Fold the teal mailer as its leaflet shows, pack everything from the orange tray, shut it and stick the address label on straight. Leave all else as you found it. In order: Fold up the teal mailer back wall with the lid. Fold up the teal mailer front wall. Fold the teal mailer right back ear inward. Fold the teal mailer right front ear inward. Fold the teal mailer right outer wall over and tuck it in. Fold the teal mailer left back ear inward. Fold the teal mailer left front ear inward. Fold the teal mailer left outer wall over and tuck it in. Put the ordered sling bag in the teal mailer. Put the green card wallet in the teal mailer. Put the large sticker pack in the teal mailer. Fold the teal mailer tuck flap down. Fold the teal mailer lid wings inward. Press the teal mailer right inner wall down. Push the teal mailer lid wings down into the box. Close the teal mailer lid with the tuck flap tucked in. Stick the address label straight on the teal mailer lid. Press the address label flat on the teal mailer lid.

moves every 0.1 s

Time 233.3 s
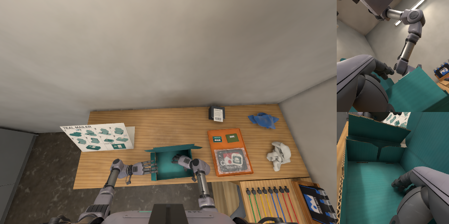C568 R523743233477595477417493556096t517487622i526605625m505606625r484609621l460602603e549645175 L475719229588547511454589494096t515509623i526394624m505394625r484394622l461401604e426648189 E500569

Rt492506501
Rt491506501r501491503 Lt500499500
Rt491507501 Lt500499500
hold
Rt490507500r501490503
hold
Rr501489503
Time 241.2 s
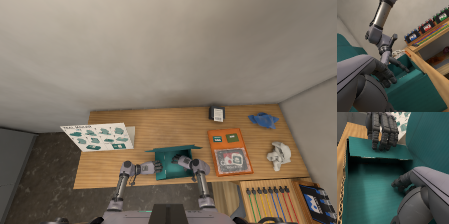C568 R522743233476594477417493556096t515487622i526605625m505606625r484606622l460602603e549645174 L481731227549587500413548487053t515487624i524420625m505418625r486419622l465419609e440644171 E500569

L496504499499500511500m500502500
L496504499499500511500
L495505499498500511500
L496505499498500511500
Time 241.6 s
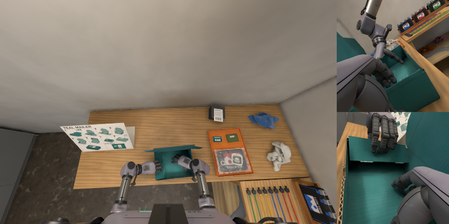C568 R522743233476594477417493556096t515487622i526605625m505606625r484606622l460602603e549645174 L479733227534594498407533486052t515487624i524420625m505419625r486419622l465419609e445643168 E500569

L495506498498500512500
L494507498498500513500i500501500
L494507498499500510500m500503501
L496504498499500506500
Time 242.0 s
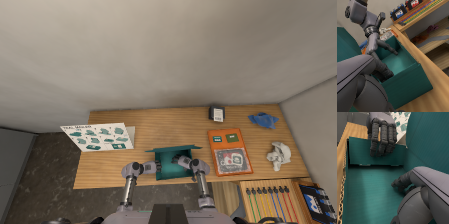C568 R522743233476594477417493556096t515487622i526605625m505606625r484607622l460602603e549645174 L477735227519598496403518486053t515487624i524419625m505418625r486418622l465419609e451642167 E500569

Lm500504500r500502500
Li500502500
hold
Lr500503500
Lt500499500m500503499r500501500l500502500
L498502499t500495501i500501500m500501500l501506500
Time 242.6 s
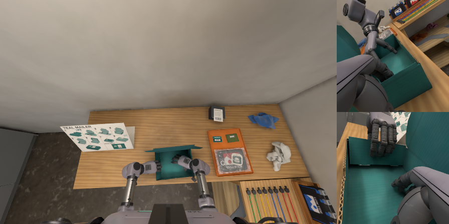C568 R522743233476594477417493555096t515487622i526605625m505606625r484607622l460602603e549645174 L477735227517598496402516486053t515487624i524419626m505419626r486418622l465420609e452642167 E500569

L499503499498501499500t500495500i500500499m500501500r500499500l501506500
L499503499497501498500t500496500i500500499m500501500r500501500l500501500
L499503499496501498500t500496500i500499500r500501500
L500503499495500497500t500496500i500500501r500501500
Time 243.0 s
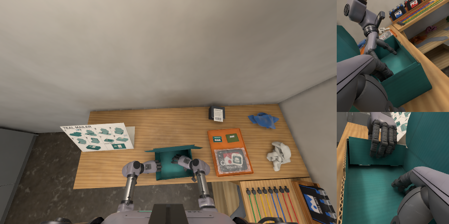C568 R522743233476594477417493555096t515487622i526605625m505606625r484607622l460602603e549645174 L477736227519598492403518486047t515481624i524419625m505418625r486418622l465421609e451643169 E500569

L500503500495501496500t500496500
L500503500494501495500t500496500
L501503500492502494500
L501503500491502494500t500497500
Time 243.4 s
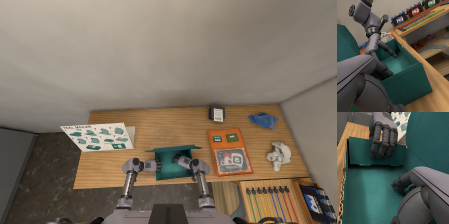C568 R522743233476594477417493556096t515487622i526605625m505606625r484607622l460602603e549645174 L478737227525596485404523486043t515477624i524419626m505419625r486418622l465421609e449646174 E500569

L501503501490503493500t500497500
L500503501490503493500t500497500
L499503502490503493500t500497500
L499502501490503494500t500497500
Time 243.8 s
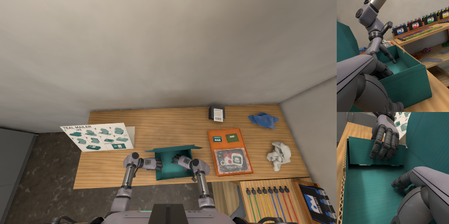C568 R522743233476594477417493555096t515487622i526605625m505606625r484607622l460602603e549645174 L479738227534589469406532487038t515473624i524419626m505419625r486419622l465421609e446649184 E500569

L499502501490503495500t500497500
L499502500490503495500t500497500
L499502500491503496500t500497500r500499500
L499502500494502498500
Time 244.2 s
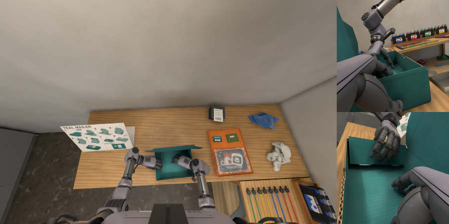C568 R522743233476594477417493555096t515487622i526605625m505606625r484607622l460602603e549645174 L479738228539581456408537487035t515469624i524419626m505419625r486419622l465421609e445651194 E500569

Rr501486504 L498503499496501499500t500498500
Lt500498500
Lt500497500
Rt493506500 Lt500501500
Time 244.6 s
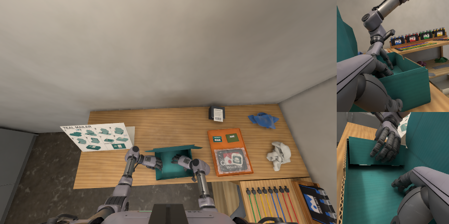C568 R522743233476594477417492556096t515487622i526605625m505606625r484607622l460602603e549645174 L479738228539580455408538488033t515467625i524419626m505419625r486418622l465421609e444651196 E500569

Rr501486503 Lt500492497i500505499m500503499r500501500l500503501
Lt502481493i499512499m500506499r500503500
Rt493507501 Lt503471486i499516497m500509498r500504500
Lt503471486i499513497r500505500l500502500
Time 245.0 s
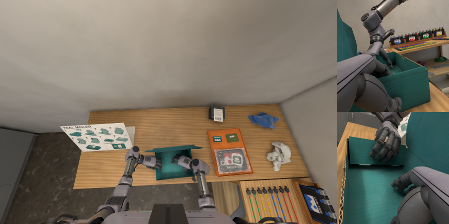C568 R523743233476594477417493555096t515487622i526605625m505606625r484607622l460602603e549645174 L479738228539581455408538489024t515464623i523426625m505424625r486421622l465422610e445651196 E500569

L499502499t503471486i499513497m500507498r500504499
Lm500506499r500504499l500502500
Rr501486502 Lr500504500l500503500
Ll500503500
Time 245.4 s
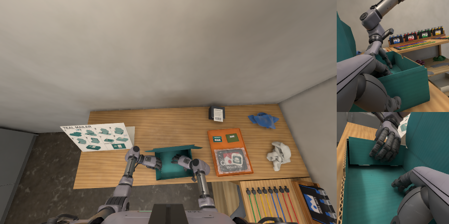C568 R522743233476594477417493556096t515486622i526605625m505606625r484606622l460602603e549645174 L479738228537581455408537490021t515463623i523427625m505426624r487425621l466423609e445651195 E500569

Ll500503500
Rt494507501 Lr500504499l500503500
Ll500503500
Rr501486504 Ll499502500
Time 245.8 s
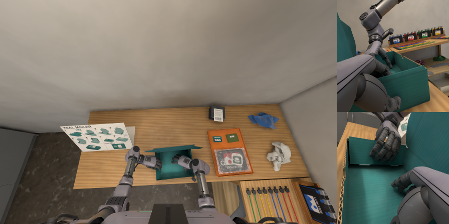C568 R522743233477594477417493555096t515486622i526605625m505606625r484607621l460602603e548645175 L479738228537581455408537490021t515463623i523428625m505426624r487426621l466425609e445651196 E500569

Lr500503500l499502500
Rt493507501 Ll499502500
Ll499502500
Lr500504499l499502500
Rr501485503 Ll499502500
Ll499502500
Ll498503500
Ll498503500
Ll498502500
Ll498502500
Lt504471487l498502500
Ll498502500
Rr501486504 Ll498502500
Ll497503500
Ll497503500
Ll497502500
Ll497502500
Ll497502500
Rr501485503 Ll497503501
Ll497503501
Ll496503500
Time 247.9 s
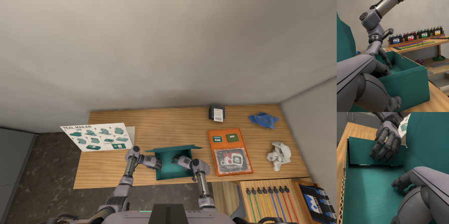C568 R522743233476594477417493555096t515487622i526605625m505606625r484607622l460602603e549645174 L479738228537581455408537490020t516462623i523428625m505426625r487426621l466425609e445651196 E500569

Li500511498l496502500
Li500511498l496502500
Ll496502500
Li500511497l496502500
Rr501485502 Li500511497l496502500
Li500511497l496503500
Ll496503500
Ll495503500
Li500511498l495502500
Rr502484504 L499501499i500511498l495502500
L499500498i500511498l495503500
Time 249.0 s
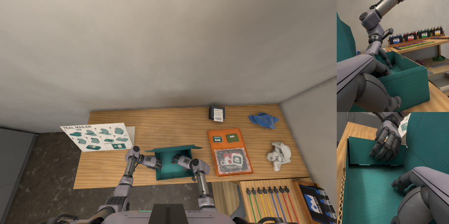C568 R522743233477594477417493555096t515487622i526605625m505606625r484607621l460602603e548645175 L479738228537581455408537490020t516462623i523428625m505426625r487426621l466425609e445651196 E500569

L498499498i500511497l495503500
L498498499t504472486i500511497l495503500
L498497499i500511497l495502500
L498497499i500511498l494502500
L498497499t505469485i500512497m500507498l494502501
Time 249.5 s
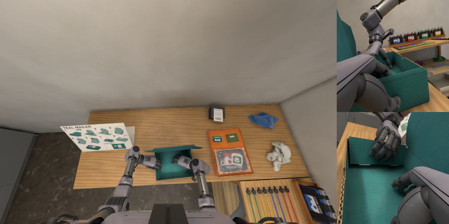C568 R522743233477594477417493555096t515487622i526605625m505606625r484607621l460602603e548645175 L479737227537580454408537489020t514462623i523428625m505426625r487426621l466425608e445651195 E500569

Rr502483504 Li500512497l494503501
Li500513497l494503500
Lt506469485i500512497l494502500
Li500512497l494502500
Li500512497l493503500
Li500512497l493503500
Rr502483504 Lt507468484i500512497l493503500
Li500512497l493503500
Li500512497l493502500
Rt492506500 Li500512497l493502500
Li500512497l492503500
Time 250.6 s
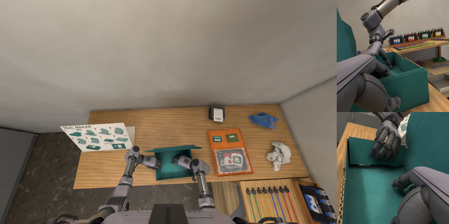C568 R522743233476594477417493555096t515487622i526605625m505606625r484607622l460602603e549645174 L479737227537580453408537489019t514463624i523429625m505427624r487426621l466425608e445651195 E500569

Li500512497l492503500
Li500512497l492503500
Rt492507501 Lt507468484i500512497l492502500
Li500512497l492502501
Li500512497l492503501
Li500512497l492503500
Li500512497l491503500
Lt508468484i500512497l491503500
Li500512497l491503500
Li500512497l491503500
Li500512497l491503500
Li500512497l491503500
Rr502484503 Li500512497l491503500
Li500512497l490502500
Li500512497l490502501
Li500512497l490503501
Li500512497l490503500
Li500512497l490504500
Li500512497l490503500
Li500512497l490503500
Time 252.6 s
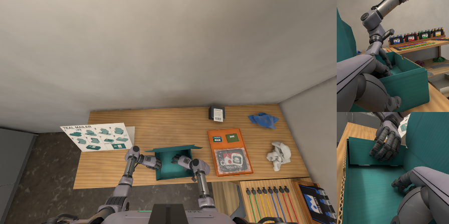C568 R522743233476594477417492555096t515487622i526605625m505606625r484606622l460602603e549645174 L479737227537580453408537489019t515462624i523429625m505427624r487426621l466425608e445651195 E500569

Rr502484503 L499501498499498499500t507469485i500511498m500506499l490503500
L499504497500500499500t507470485i500511497l489503500
L500507497i500511497l489503500
L500509496498498500500t506472486i500512497l489503501
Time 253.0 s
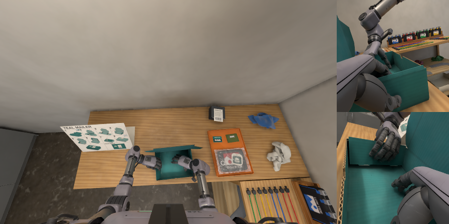C568 R522743233476594477417492555096t515486622i526605625m505606625r484606622l460602603e549645174 L479738228537581454407537492018t517461623i523428625m505427625r487427621l466425608e445651196 E500569

L500511496t502473487i499513497m500506498l500503502
L501513496
L501515496
L501518495
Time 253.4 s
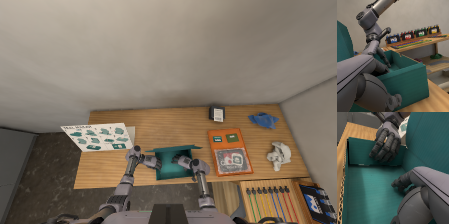C568 R522743233476595478417492556096t515486622i526605625m505606625r484606622l460602603e549645175 L479739228535583456407536494016t519459623i523428625m505428624r487428621l466426609e446651197 E500569

L501520495
R500500499500500500500 L500500499499500500500r500502500l500502500
Lt499476489r500502500
Rt496504500r501491501 Lr500502500
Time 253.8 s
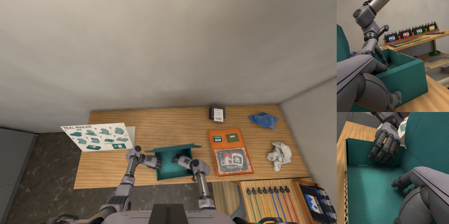C568 R522742233477595479418492556096t509491623i526605625m505606625r485597624l460602603e548645173 L479740228533585458406535497011t521456621i523429625m505430624r487430621l466426609e447651196 E500569

Rt500502500r500495500 L501497498497499499500t498479490r500502500l500502500
Rt501502500r500498500 Lr500502500
Rt502502500r500499500 Li499514497m500504499r500502500
Rt504502501r500501500 Lt500479489r500502500l500501500
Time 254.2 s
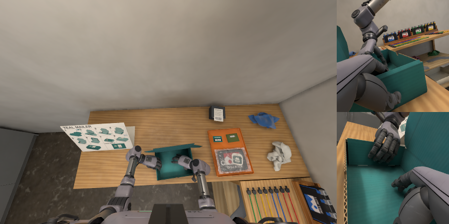C568 R522742233477595478417492556096t510491622i526605625m505606625r485597623l460602603e548645174 L478739228532585458406535498011t519456622i523428625m505430624r487432621l467428609e447651195 E500569

Rt504501501r500502500 L501500500497498498500i499513497
Rt505501501r500503499
Rt504501500r500505499
Rt504501500r499506499
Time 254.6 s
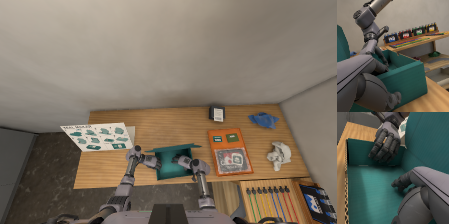C568 R523743233477595478417493556096t513491623i526605625m505606625r485600623l460602603e549645174 L478739228533584457406535497011t519456622i523429625m505430624r487432621l467428609e447651196 E500569

Rr499505499
Rr499505499 Lt501477488r500500501l499501500
Rt502501501
hold
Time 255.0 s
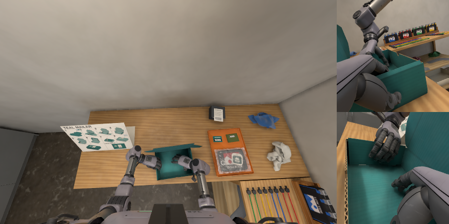C568 R522743233477595477417493555096t516491623i526605625m505606625r484606621l460602603e549645174 L478739228533584457406535497011t519456622i523429625m505430624r487432622l467428609e447651196 E500569

Lt502477488r500498500l499501500
hold
Rt500501500 Lr500499500l499501500
Lr500503499l499501500
Ll499501500
Rt499501500 Lr500502499l499501500
Lr499500500l498501500
Lt502477488l498501500
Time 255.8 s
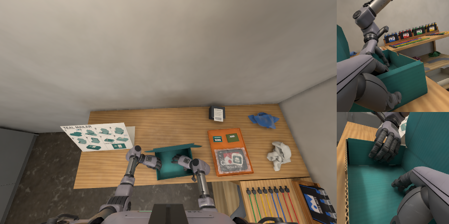C568 R522743233477595477417493556096t516491623i526605625m505606625r484607621l460602603e548645174 L479739228533584457406535497011t520456622i523429625m505430624r487432621l467428609e447651196 E500569

Rt499501500 Lr500501500l498501500
Rt499501500 Ll498501500
Ll498501500
Ll498501500
Rt499501500 Lr500499500l498501500
Lt503477488l498501500
Lr500501500l498501500
Ll498501500
Ll497501500
Lr500499500l497501500
Ll497501500
Lr500500499l497501500
Lr500502500l497501500
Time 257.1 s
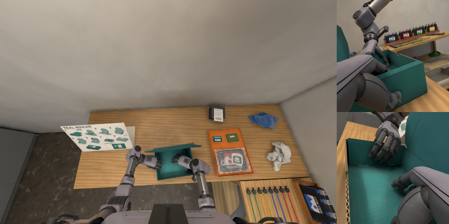C568 R522743233477595477417493556096t515491623i526605625m505606625r484607621l460602603e548645174 L479739228533584457407535497011t520456622i523429625m505430624r487432621l467429609e447651196 E500569

Lr500503500l497501500
Lr500502500l497501500
Lr500498500l497501500
Ll497501501
R500504499 L500499499497497499500t503475486i499514496m500504499r500499500l497501501
R500510498 L500498499494495498500r500503499l497501500
R500513497 L501497499492493497500r500504499l497501500
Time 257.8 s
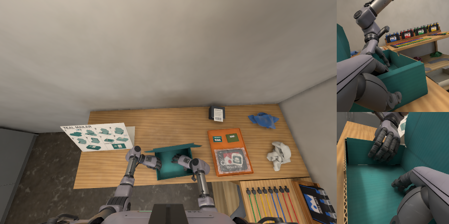C568 R523743234477595477417493556096t518490622i526605625m505606625r484607621l460602603e548645175 L479739228534583456407535494011t520457622i523430625m505431624r487432621l467428609e446651196 E500569

R499514496r500499501 L501496499491491496500t504473485m500503499r500502500l496501500
Rt496502501 L500497499492491496500t505471483i499510497m500501499r500499500l496501500
Rt495502501 Li499508498r500498501l496501500
Rr500498501 Lt508467482r500499500l496502500
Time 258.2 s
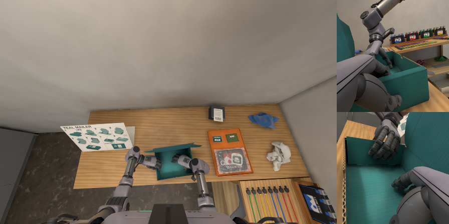C568 R522743234478595478417493555096t519490623i526605625m505606625r484607621l460602603e548645175 L480738228538581455408536488014t517461624i522432624m505432623r487432621l466426609e445651195 E500569

Rt493503500 Lt508467481i499507498r500501500l496502500
Rr500499501 Lt508467481l496502500
Rt492503500 L499499499l496502500
Rr500498502 Lt508467481r500499500l496503500
Rt491503500 Lt509467481l496503501
Lr500501500l496503501
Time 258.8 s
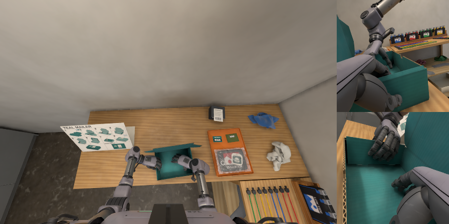C568 R522743234478595478417493556096t518490623i526605625m505606625r484607622l460602603e548645175 L480738228537581455407536488014t518461623i522432624m505432623r487432621l466425609e445651195 E500569

Rt490503500 Lt509466481l496503500
Rt490503500 Lm500500501l496502500
Rr500497501 Lr500499500l496502500
Rt489503500 Lt508468482l496502500
Rt489504500 L500500499495496497500t508470484i499506499m500502499l496503500
L500502498496498498500t508472485i499505499r500501500l496503500
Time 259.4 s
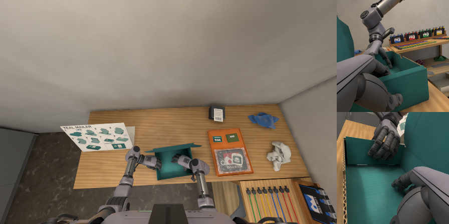C568 R522743234478595479418493556096t517489623i526605625m505606625r484607622l460602603e548645174 L479738228537581454407536489013t520460623i522431625m505432624r487432621l466426609e446651195 E500569

Rt489504500r500497501 L501504498497498498500m500501499l495502501
Rt488504500 L501506498l495502501
L501508498t505474487r500499500l495502500
L501510497t497479491i499508498l500502500
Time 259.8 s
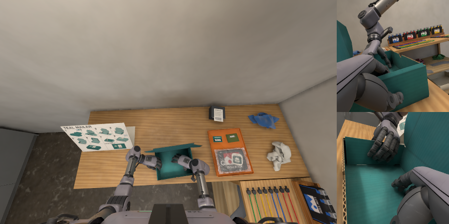C568 R522743234477595479418493557096t517489623i526605625m505606625r484606621l460602603e548645174 L479739228536582456407536492012t523458623i522431625m505432623r487432621l466425609e446651196 E500569

Rt488505500 L502512497t496480491
Rt488506500 L502514496r500501500l500503500
Rt488505500 L502517496i500507498
R501500500500500500500 L501500500500500500500
